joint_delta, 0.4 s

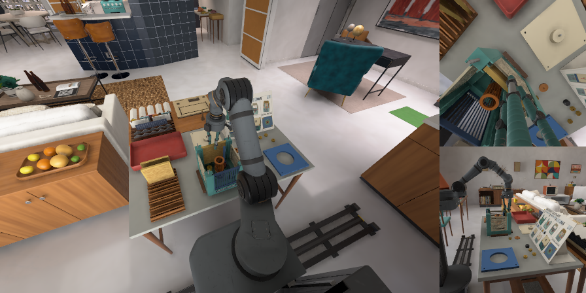R joints 24 -20 40 91 -9 58 -113, 615 -66 193, 0 8 -100, 100 -1 0, 33. Torso joints 821. Base. Camera 12 139 874, 62 -25 -74, -37 -93 0

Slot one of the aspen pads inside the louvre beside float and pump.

R495507469490483550518506 B500500500
